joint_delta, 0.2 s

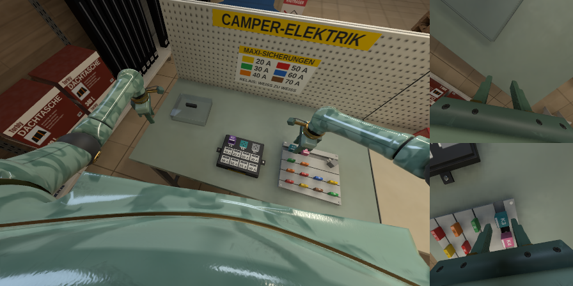R joints 57 42 -88 73 91 -74 -25, 457 -300 60, 0 1 -100, 99 -15 0, 42. L joints 32 29 -20 66 70 -110 -29, 482 384 96, 0 0 -100, -93 -37 0, 40. Torso joints 547. Base. Camera 82 11 686, 47 8 -88, 17 -99 0

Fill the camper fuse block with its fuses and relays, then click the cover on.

R496488500484498505490500 L500500500499500500499500 B500500500
